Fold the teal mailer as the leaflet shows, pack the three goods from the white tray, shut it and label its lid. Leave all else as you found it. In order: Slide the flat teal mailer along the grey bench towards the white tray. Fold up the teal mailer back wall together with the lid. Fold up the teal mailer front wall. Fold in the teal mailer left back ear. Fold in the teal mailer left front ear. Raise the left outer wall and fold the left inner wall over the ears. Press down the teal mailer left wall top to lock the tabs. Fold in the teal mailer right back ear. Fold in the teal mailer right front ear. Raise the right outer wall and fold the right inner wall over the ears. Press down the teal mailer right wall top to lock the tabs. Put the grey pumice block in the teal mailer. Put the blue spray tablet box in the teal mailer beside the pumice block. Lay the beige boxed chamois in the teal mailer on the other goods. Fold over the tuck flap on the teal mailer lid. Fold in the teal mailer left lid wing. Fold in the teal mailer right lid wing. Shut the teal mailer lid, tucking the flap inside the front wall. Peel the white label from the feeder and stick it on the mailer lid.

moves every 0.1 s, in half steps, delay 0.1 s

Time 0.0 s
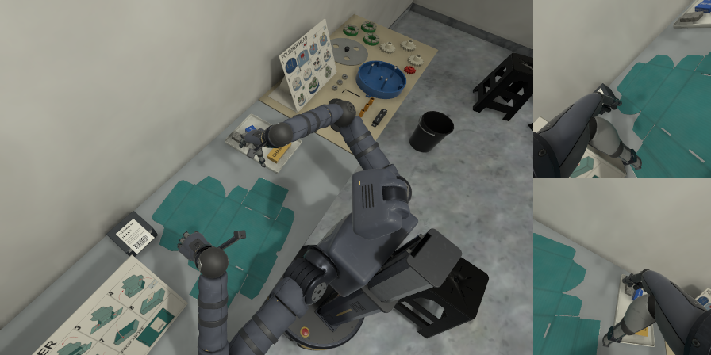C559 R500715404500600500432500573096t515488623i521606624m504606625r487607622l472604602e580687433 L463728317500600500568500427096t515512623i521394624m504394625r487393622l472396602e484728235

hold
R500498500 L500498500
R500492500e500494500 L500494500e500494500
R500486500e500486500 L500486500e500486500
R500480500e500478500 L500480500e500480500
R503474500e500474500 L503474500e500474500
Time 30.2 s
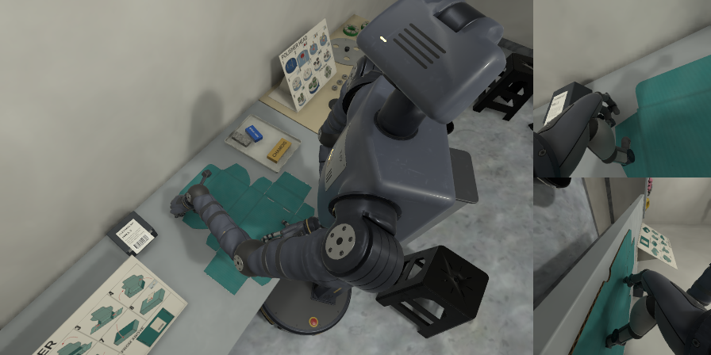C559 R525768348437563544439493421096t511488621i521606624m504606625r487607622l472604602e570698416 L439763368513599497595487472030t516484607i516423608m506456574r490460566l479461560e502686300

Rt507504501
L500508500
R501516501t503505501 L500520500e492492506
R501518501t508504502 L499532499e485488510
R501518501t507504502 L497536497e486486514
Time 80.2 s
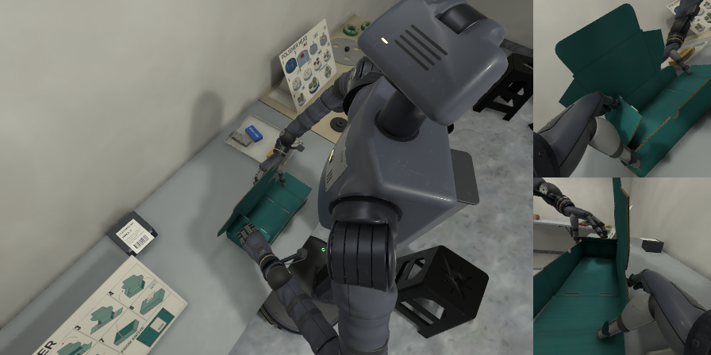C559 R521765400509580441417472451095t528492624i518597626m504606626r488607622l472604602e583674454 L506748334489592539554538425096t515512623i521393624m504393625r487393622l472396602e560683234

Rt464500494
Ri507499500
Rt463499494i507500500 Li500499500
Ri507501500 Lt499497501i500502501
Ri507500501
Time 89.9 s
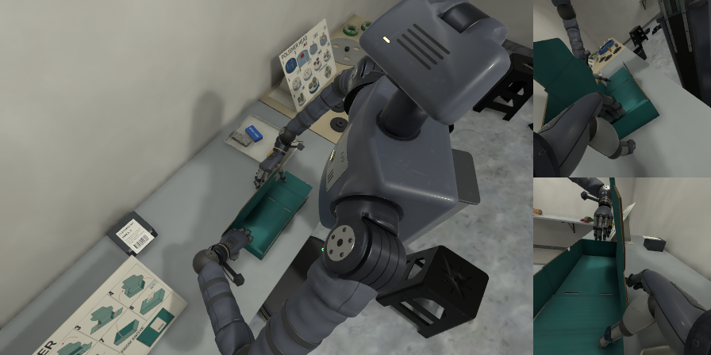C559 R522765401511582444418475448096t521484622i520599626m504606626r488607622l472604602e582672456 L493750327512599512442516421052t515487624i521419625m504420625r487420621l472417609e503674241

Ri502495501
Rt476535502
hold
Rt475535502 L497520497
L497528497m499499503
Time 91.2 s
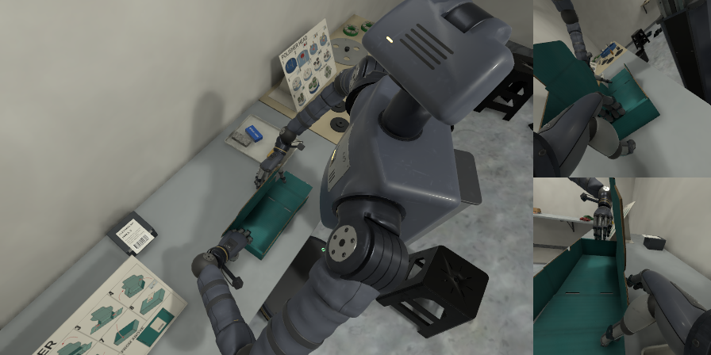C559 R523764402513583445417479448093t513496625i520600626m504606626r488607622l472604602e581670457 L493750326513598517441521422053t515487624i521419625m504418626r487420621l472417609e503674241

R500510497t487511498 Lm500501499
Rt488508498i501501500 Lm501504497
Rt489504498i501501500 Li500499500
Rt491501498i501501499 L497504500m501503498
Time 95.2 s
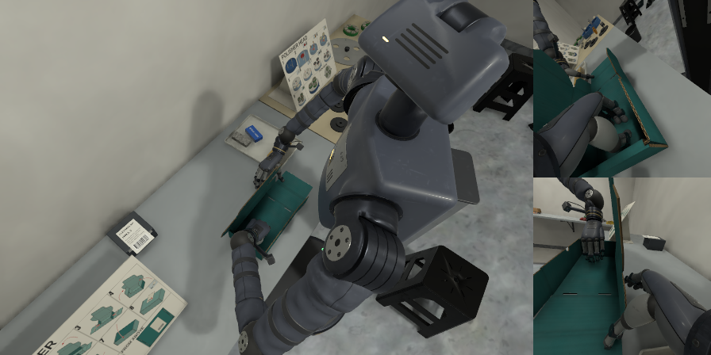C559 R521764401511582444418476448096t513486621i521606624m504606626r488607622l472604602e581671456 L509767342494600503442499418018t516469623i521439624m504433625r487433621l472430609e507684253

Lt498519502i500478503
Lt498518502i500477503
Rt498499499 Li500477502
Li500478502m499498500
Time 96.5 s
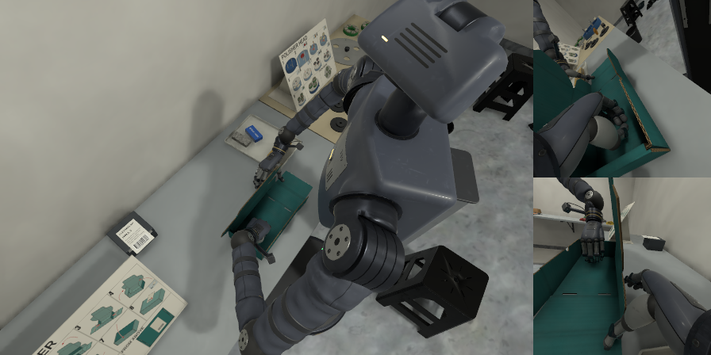C559 R521764402511582444418476448096t514486621i521606624m504606626r488607622l472604602e581672456 L510767343495600504442501418000t517453618i521439622m504439623r487433621l472430609e507685253

R516492507492500517500 Li500491504
R517488514502510504500 Lt499511503i501491504m500497501
R517486519510518493500 Lt499511503i501491504m500498501
R516488521514524488500t501501502 Lt500511502
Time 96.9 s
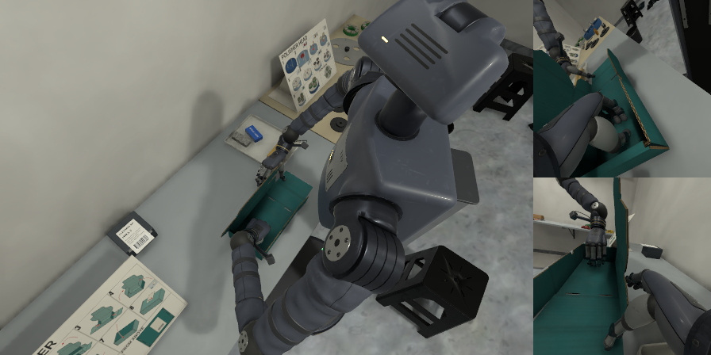C559 R524762403504581442420467450096t513485620i521606624m504606626r488607622l472604602e586671455 L509767343495600505442501418018t515467623i521437624m504433625r487433621l472430609e507684253

R517492517515526487500t502503503 Lt499511502i501489503
R516494512517526485500 L494526486t499511502i501488503
R514496508517526485500 Li500487503m500501500
R516498504517526485500 Lt500510502i500487503
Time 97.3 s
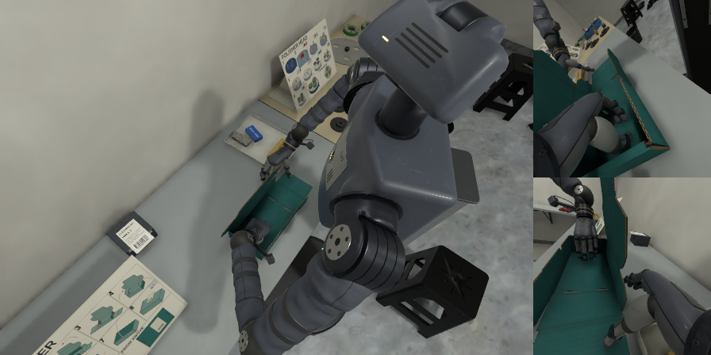C559 R528760407502587451409481463096t514488623i521606624m504606626r488607622l472604602e593663460 L509767343495600504442501418023t515472624i521437625m504432625r487433621l472430609e507684253

R518498501517526485500 Li500486503
R518498501517526485500 Li501486502
R511498500511518491500 Li501485502
Li501485502
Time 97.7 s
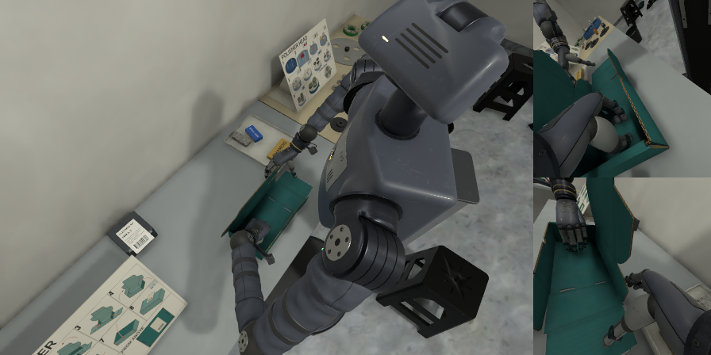C559 R532760408503592461402494480096t515488623i521606624m504606626r488607622l472604602e598658461 L509767342495600504442500418025t515474624i521436625m504433625r487433621l472430609e507684253

Li500485502
hold
Li500485502
Lt499506501
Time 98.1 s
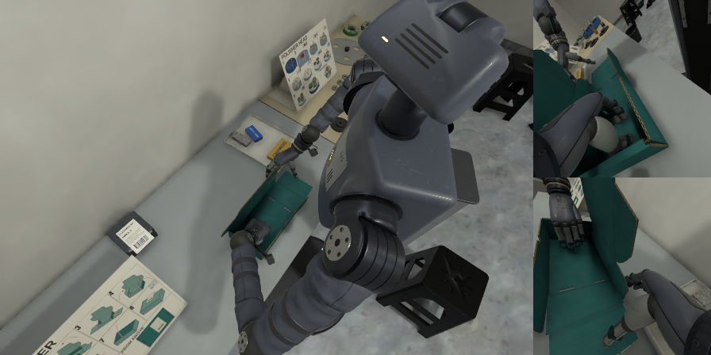C559 R533760408503593463402496482096t515488623i521606624m504606626r488607622l472604602e599658461 L509767342494600504442500418028t515476625i521434625m504433625r487433621l472430609e507684253

Lt499505501
R496502502 Lt499504501i501485502
Lt499502501
hold
Lt500499500
hold
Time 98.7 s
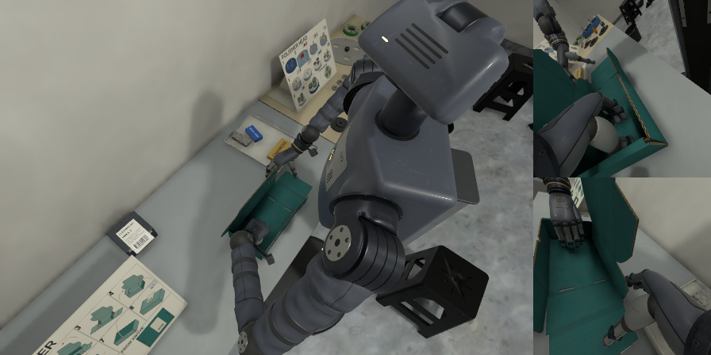C559 R533760408503593463402496482096t515488623i521606624m504606626r488607622l472604602e599658461 L509766342494600503442499418031t515478625i521432625m504433625r487433621l472430609e507684253

Lt500498500
Ri499500500m500490501r500495501 Lt500497500
Ri497500500m500463491r500472499l501485506
Ri495500500m501444468r501440478l505454502 Lt500496499i500487502
Rm502450455r502440452l507436478 Lt500495499
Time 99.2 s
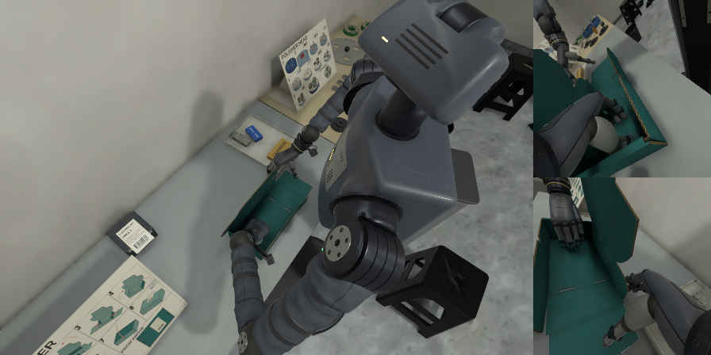C559 R533760408503593463402496482092t515488623i519606624m504582623r487590622l472596606e599658461 L509766342494600503442499418030t515477625i521432625m504433625r487433621l472430609e507684253

Rm501473462r503464447l506451454
Ri498500500m500493479l503479458 Lt500494499
Rm501499491l500498477 Lt500493499
Rm501500495l500501493 Lt501492499
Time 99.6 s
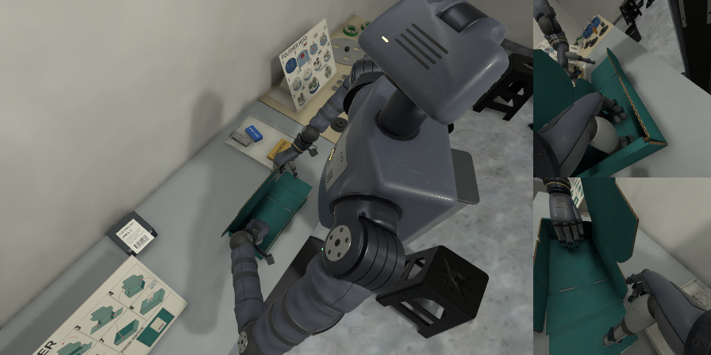C559 R533760408503593463402496482072t515488623i515606624m505544578r490540568l478538565e599658461 L509767342494600503442499418030t515478625i521432625m504433625r487433621l472430609e507684253

R506500494501502499500r500500499l500501497 Li500488503
R526498478501504499500l501500498 Lt501493499
R542498459500506503500l501501499 Lt501493498
R540502444502508510500 Li501486502
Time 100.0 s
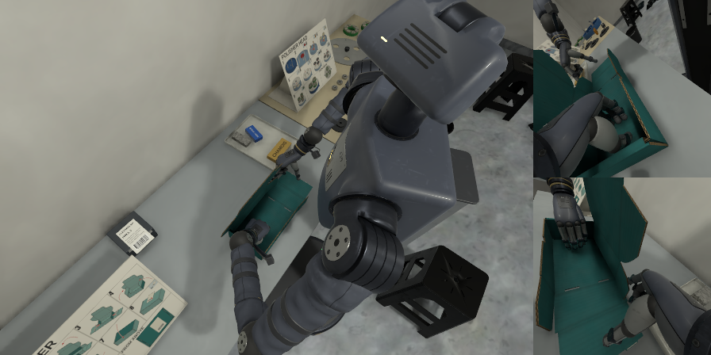C559 R536759405502593464401496484072t515488623i515606624m506544575r490540566l478539560e602658459 L509767342495600504442501418022t515471624i521434626m504433625r487433621l472430609e507684253

R527506434502508516500 Lt500502500
R507506443503506514500 Lt500504501i501484502
R498504470i502499501 Lt500505501
Lt500503501
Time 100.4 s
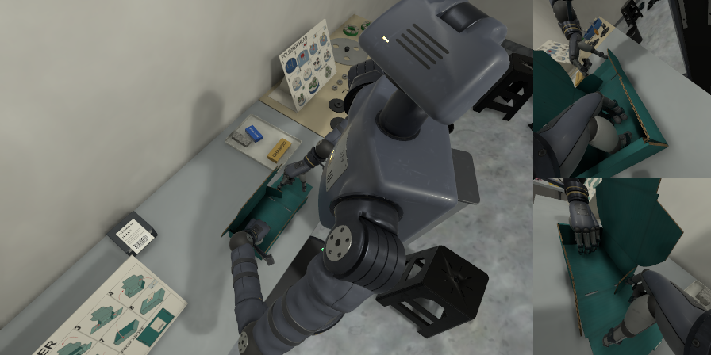C559 R540760393492593465401487490072t515488623i514606624m506544575r490540566l479539560e618665444 L509767342495600505442501418023t515471624i521434625m504433625r487433621l472430609e507684253

Li501485502
Ri502500500 L497502503500500500500t499503501i501484502
hold
hold
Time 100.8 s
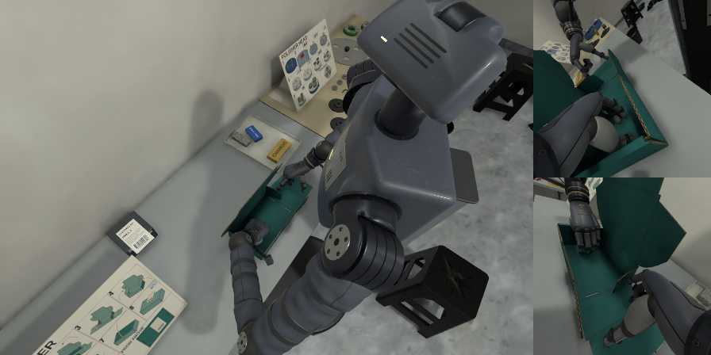C559 R540760393492593465401487489071t515488623i516605624m506544575r490540566l479539560e619666443 L509766342496600505442502418031t515474625i522423627m504433625r487433621l472430609e507684252

Lt500500499i499504500
R500500500 Li499506499
Ri500502499 Lt500499500i499509499
Li500509498
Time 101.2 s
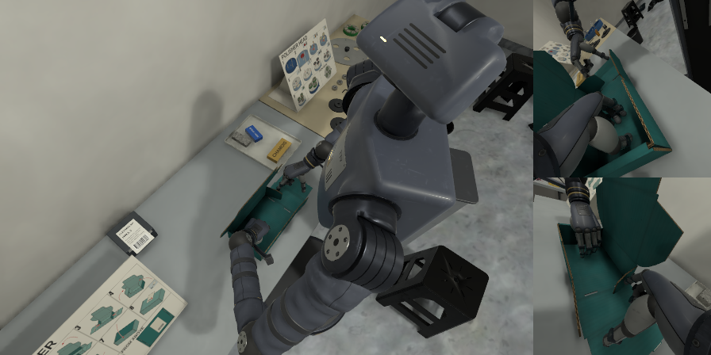C559 R540760393492593465401487489071t515488623i516605624m506544575r490540566l479539560e619666443 L509766343496600505442502418030t515474624i521425627m504433625r487433621l472430609e507684253

Li500508498
Li500507498
L498502496i500502500
Ri500499500
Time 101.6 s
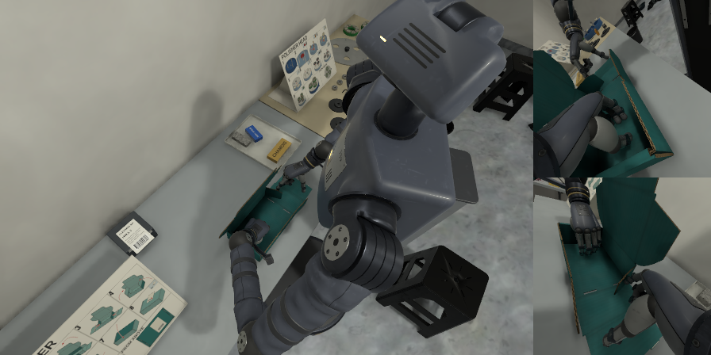C559 R540760393492593465401487489072t515488623i515606623m506544575r490540566l479539560e619666443 L509766343495600505442501418025t515473624i521434625m504433625r487433621l472430609e507684253

Ri500497501 Lt501501500i500499501
Ri500495501 Li500499500
Ri501494502
R500502494i501494502 L500504497t501501500
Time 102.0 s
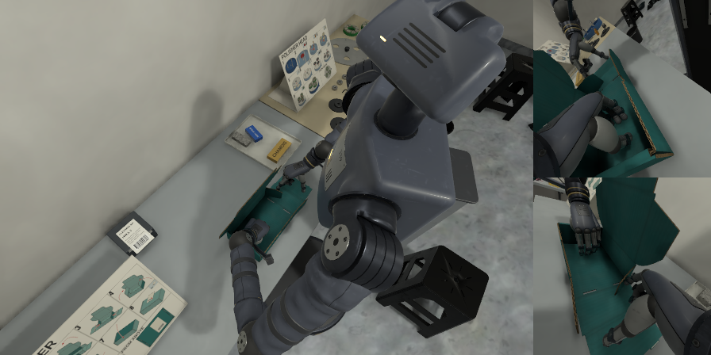C559 R540760393492593465401487489070t515488623i515602624m506544575r490540566l479539560e619666443 L509767343495600505442501418025t515473624i521433625m504433625r487433621l472430609e507684253

R500502492501502501500i501495502 L498508496
R498502490500502503500i501495501 L500510494499500501500t500502500
R498500487500500503500 L501514493
R497500489500500503500 L500516492
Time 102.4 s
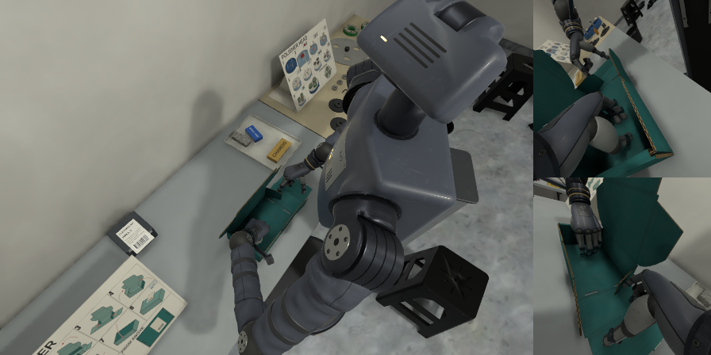C559 R540760391490593466401486490067t515488623i516596626m506544575r490540566l479539560e620667441 L509767343494600505442501418026t515474624i521433625m504433625r487433621l472430609e507684253

R497502489500502503500i500499501 L500520489
R496502490i500499501 L500522489497500500500t501501501i500499501
R494500486501500501500 L500524486496502502500
R477500472503504503500 L500526486
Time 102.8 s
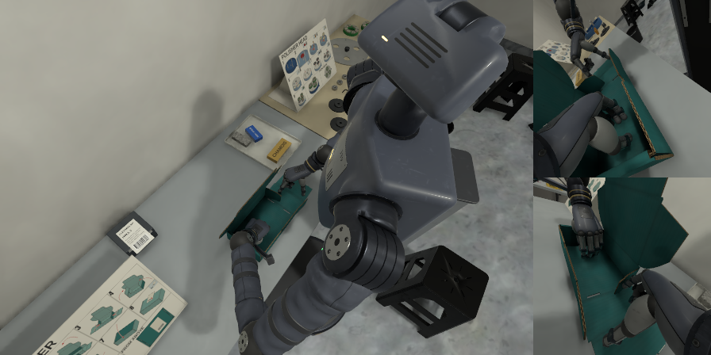C559 R539761389488593466402484491066t515488623i515594627m506544575r490540566l479539560e621668438 L509767343494600505443501418026t514474624i521433625m504433625r487433621l472430609e507684253

R457502461504508501500i501501500
R443500464504510501500i501503499
R442500477503508500500i500504499 L498526487497500500500i501498501
R462500488501506499500i500505498
